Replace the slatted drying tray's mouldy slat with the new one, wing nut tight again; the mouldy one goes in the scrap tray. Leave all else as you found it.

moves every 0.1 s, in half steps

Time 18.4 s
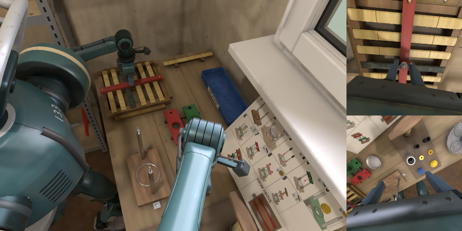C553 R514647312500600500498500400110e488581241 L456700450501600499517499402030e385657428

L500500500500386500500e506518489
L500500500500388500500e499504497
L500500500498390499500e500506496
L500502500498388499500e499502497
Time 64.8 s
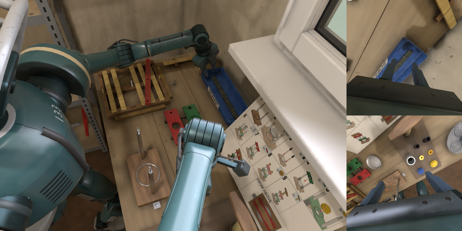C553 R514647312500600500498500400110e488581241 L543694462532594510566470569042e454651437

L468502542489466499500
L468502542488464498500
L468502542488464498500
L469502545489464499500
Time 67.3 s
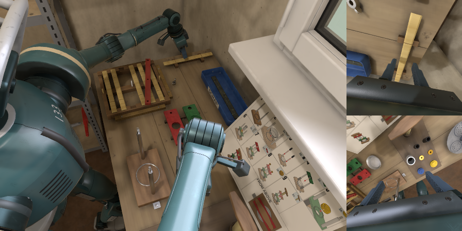C553 R514647312500600500498500400110e488581241 L515700498529595509467500595042e443649442

L498542495502500501500
L499538497
L501530498
L500520500
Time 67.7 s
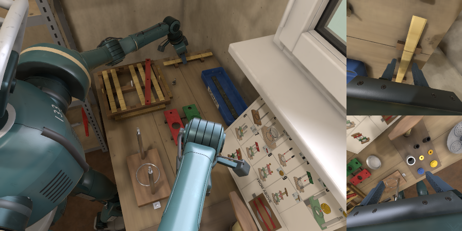C553 R514647312500600500498500400110e488581241 L515708497528595510467500595042e444652441

L500512500
hold
hold
L500500500500502500460
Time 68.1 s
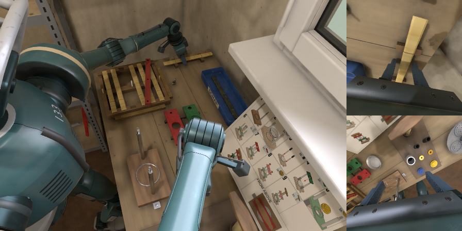C553 R514647312500600500498500400110e488581241 L515709497528595510467500595042e445652440

L500500500500502500460
L500500500500500500464
hold
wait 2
L500498500
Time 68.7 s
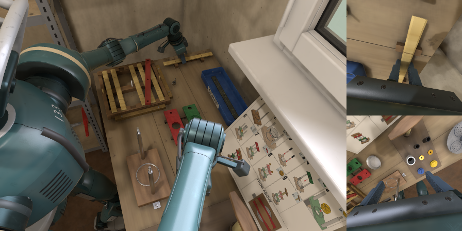C553 R514647312500600500498500400110e488581241 L515709497528595510468500595021e445652440

L499482502
L495464502
L484454505500502500500
L471452507500506500500
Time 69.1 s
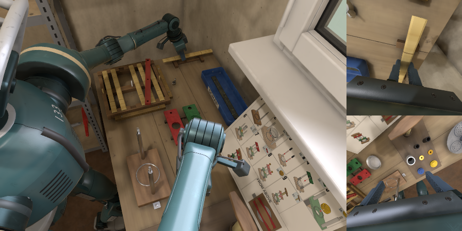C553 R514647312500600500498500400110e488581241 L514703497528595510469499595021e442650442

L461460497498516499500
L452474479498528499500
L448488465498534499500
L447492463498538499500e434508501
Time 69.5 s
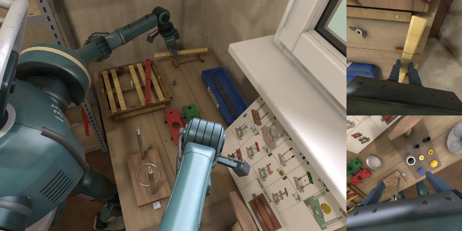C553 R514647312500600500498500400110e488581241 L504697494531595504486500599021e429650444

L448494461498538499500e440508497
L447494463498538499500
L446494462500538500500
L446496462500538500500
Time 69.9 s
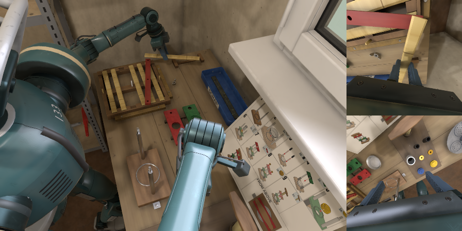C553 R514647312500600500498500400110e488581241 L494695486532595496511501599021e417653442

L446496462498538499500
L447494463497538501500
L447494463497538501500
L447494463498538499500
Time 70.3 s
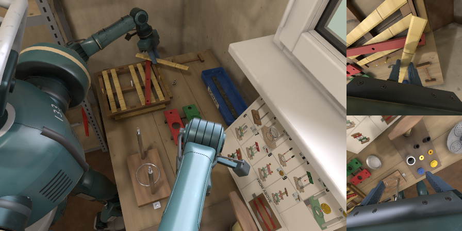C553 R514647312500600500498500400110e488581241 L482694477529595486541501591021e408656439

L444494461498540499500
L446494462498538499500
L446494462498538499500
L446494462500538500500e453486490
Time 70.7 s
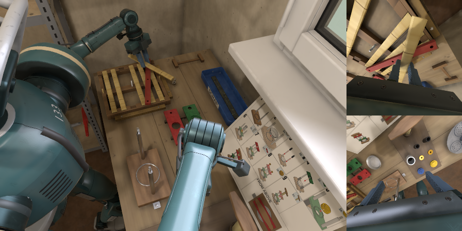C553 R514647312500600500498500400110e488581241 L470692469525594477566500575021e399657435

L446494462499538502500e448474495
L446494462497538501500e455480491
L445494463498538499500
L447494464498538499500
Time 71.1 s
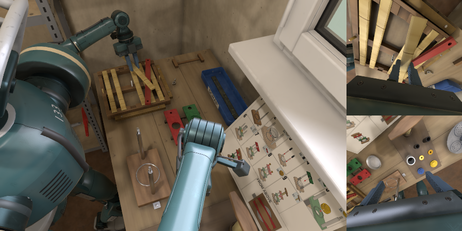C553 R514647312500600500498500400110e488581241 L458691460518594471584500554021e389654432

L450496466498536499500
L454500471498532499500
L469512481497520501500
L487524491499510502500
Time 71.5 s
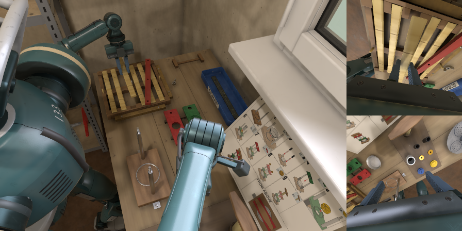C553 R514647312500600500498500400110e488581241 L449691454512593467594500534021e383654429

L495524497
L498514499
L500506500
hold
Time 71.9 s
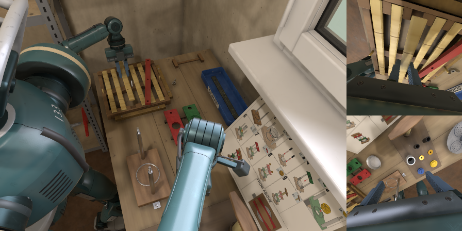C553 R514647312500600500498500400110e488581241 L448695454511594467595500532021e383654428

hold
hold
hold
L500510500499500497500
L500522500
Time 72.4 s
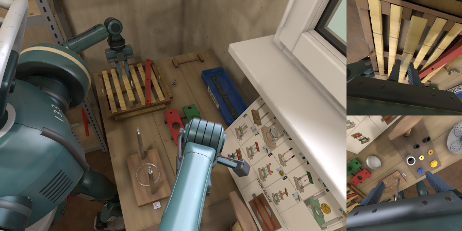C553 R514647312500600500498500400110e488581241 L448697454512593466595500532021e383655428

L500530500
L500530500
L500528500
L500522500
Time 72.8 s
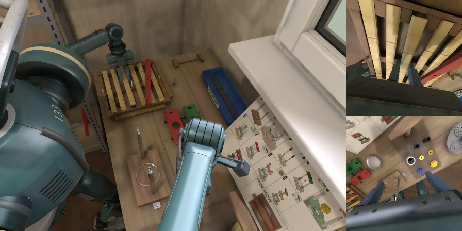C553 R514647312500600500498500400110e488581241 L449702454512593466595500532021e383656426

L500516500
L500512500
L500510500
L500508500
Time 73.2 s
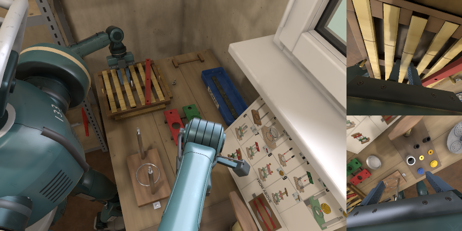C553 R514647312500600500498500400110e488581241 L449705454512593466595500532021e383657426

L498504504
L497502505500502500500
L497502505
L498502504502502501500
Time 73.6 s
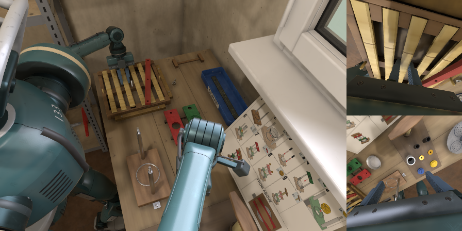C553 R514647312500600500498500400110e488581241 L448706454512593466595500531021e383657426

L499504502504500500500
L500504500504500500500
L503504499502498501500
L504502500502496501500
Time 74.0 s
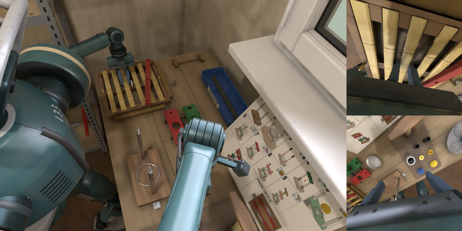C553 R514647312500600500498500400110e488581241 L448707455511594469595499532021e383657426

L504500500500496500500
L502500501500496500500
L502502501
L502504501502500501500
L500504500
L498506499504500502500
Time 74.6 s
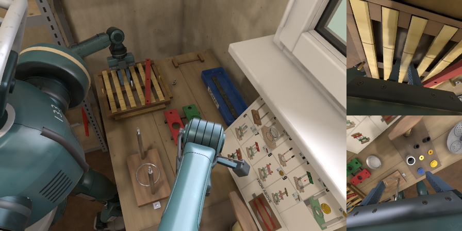C553 R514647312500600500498500400110e488581241 L449707454511594469594500533021e383657426

hold
L500504500502500501500
hold
L500502500498500499500
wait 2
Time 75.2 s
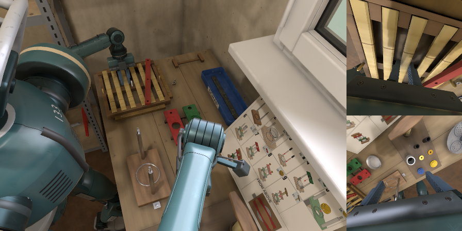C553 R514647312500600500498500400110e488581241 L448707455511595471595499532021e383657425

L500502500498500499510
hold
hold
hold
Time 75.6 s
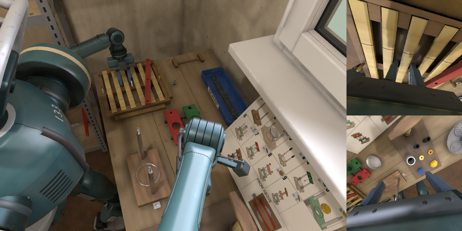C553 R514647312500600500498500400110e488581241 L448708455511595470595499533031e383657425

L499490502
L497476505
L497462505
L500452500
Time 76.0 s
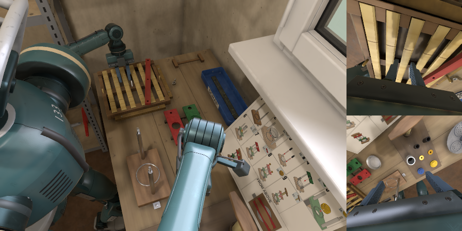C553 R514647312500600500498500400110e488581241 L448703455511595470595499533031e382656426

L509450496504502502500
L522456496508506502500
L542470498514512503511e522480530
L563482502520520504500
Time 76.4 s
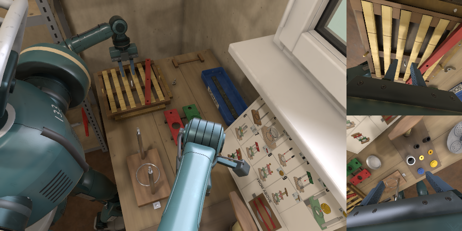C553 R514647312500600500498500400110e488581241 L454694455507597477596499526039e385653430

L575492504525522504500
L580494504528524504500
L569496503523522503500
L553496503517516502500
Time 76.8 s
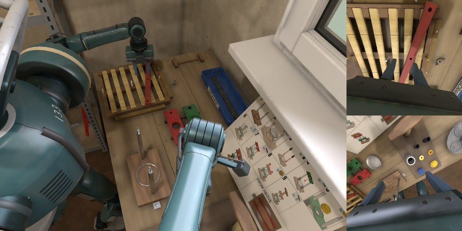C553 R514647312500600500498500400110e488581241 L470692456501600494600499510042e396648440

L535498503513510500500
L520498502507506499500
L509498500
L503500499500500500500
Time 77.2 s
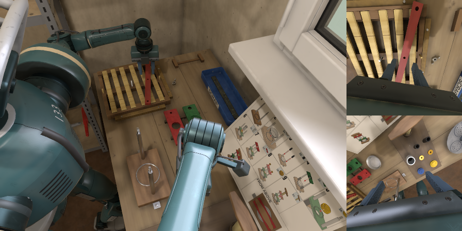C553 R514647312500600500498500400110e488581241 L474692456501600499600499506042e400646442

hold
L500500500
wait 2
L500516500502500501500
L500534500
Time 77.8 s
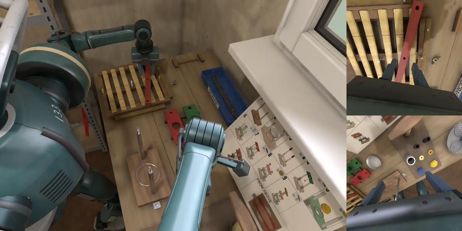C553 R514647312500600500498500400110e488581241 L474693456501600499600500506042e400646442

L500540500e500498500
L501536503
L499532502
L500526500
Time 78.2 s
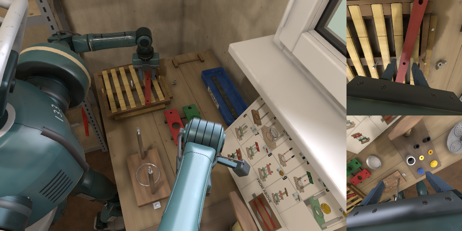C553 R514647312500600500498500400110e488581241 L474702456500600499600500506042e400646442

L500518500
L500512500
hold
hold
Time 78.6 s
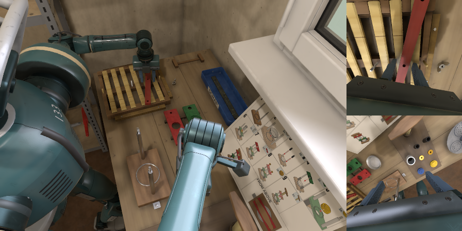C553 R514647312500600500498500400110e488581241 L474704456500600499600500506042e400647442

L500500500502500501460
L500500500502500501460
L500500500500500500460
hold
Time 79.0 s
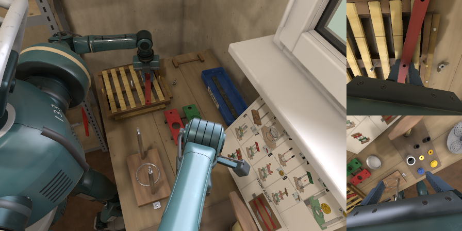C553 R514647312500600500498500400110e488581241 L474704456500600500600500506024e400646442

hold
hold
L500496500
L500480500
L500464500
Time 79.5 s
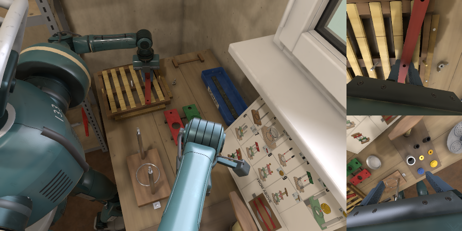C553 R514647312500600500498500400110e488581241 L474702456500600500600500506023e400646442

L498454499500504500500
L496454498500508500500
L491468495500518500500
L486486497499530502500
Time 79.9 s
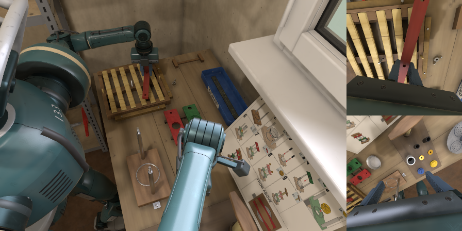C553 R514647312500600500498500400110e488581241 L473694456501600500600499499023e399645442

L482498495499538502500
L481502494500538500500
L481504492500538500500
L482502495500538500500e480490496
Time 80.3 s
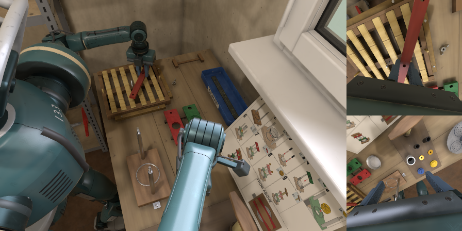C553 R514647312500600500498500400110e488581241 L469694455500600500596500472023e395645441

L482502495500538500500
L481502494500538500500e483508489
L483502493500538500500e486522483
L483502493500538500500
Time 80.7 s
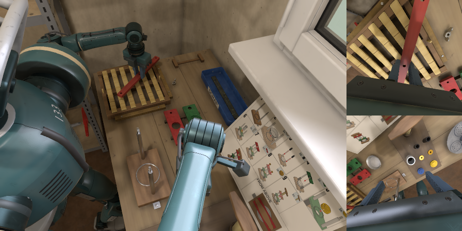C553 R514647312500600500498500400110e488581241 L465694453500600500584499445023e392646438

L482502495500538500500
L482502495500538500500
L481502494500538500500e485514485
L481502494500538500500e484518483
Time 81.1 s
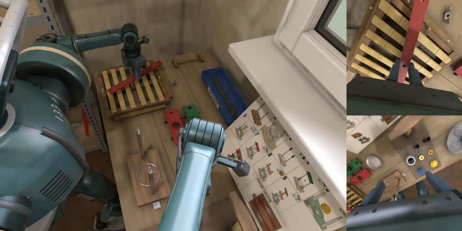C553 R514647312500600500498500400110e488581241 L461695452500600500565499424023e388647436

L482502495500538500500e484508487
L483502493499536502500
L485502494500534500500
L487502495500528500500e488506489
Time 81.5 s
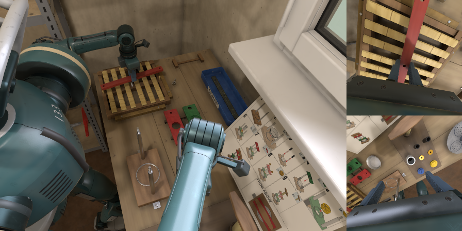C553 R514647312500600500498500400110e488581241 L458695451500600499542499409023e385648434

L490500497500518500500e493516487
L496500500500510500500e499516490
Le500508496
hold
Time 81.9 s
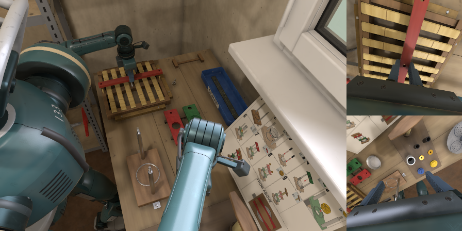C553 R514647312500600500498500400110e488581241 L456695451501600499533499406023e384650431

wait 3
L499502497
L499506497500502500500
L498510499
L498512499
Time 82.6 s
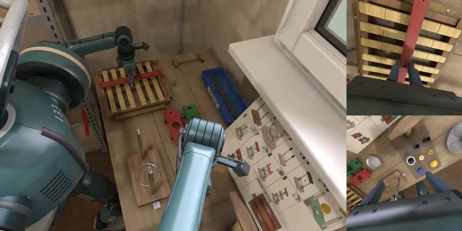C553 R514647312500600500498500400110e488581241 L456696450500600499532499405023e384650431

L500512500
L500512500
L500510500
L500510500
